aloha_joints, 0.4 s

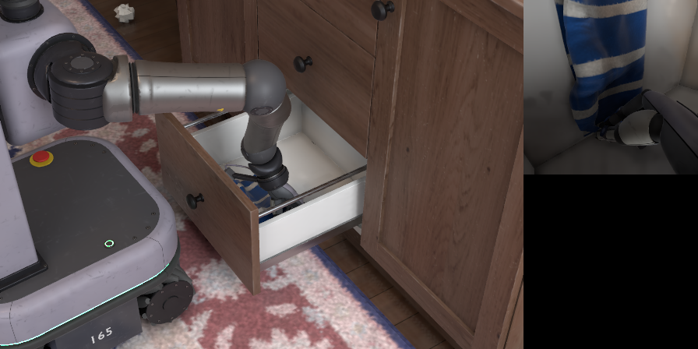R joints 85 24 33 87 -116 -54 63, 413 -218 124, -44 -56 -70, 84 3 -54, 0, tips 12 34 106, 14 45 106, 6 38 53, -9 36 46. Torso joints 224. Camera -325 -1224 1402, 42 62 -66, 82 -58 -2
[1.486, 0.423, 0.575, 1.521, -2.032, -0.942, 1.107, 0.00, 0.012, 0.034, 0.106, 0.014, 0.045, 0.106, 0.006, 0.038, 0.053, -0.009, 0.036, 0.046, 0.224]

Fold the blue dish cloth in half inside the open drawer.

[1.490, 0.422, 0.577, 1.511, -2.022, -0.939, 1.093, 0.00, 0.014, 0.054, 0.098, 0.017, 0.026, 0.098, 0.006, 0.038, 0.053, -0.009, 0.035, 0.047, 0.224]
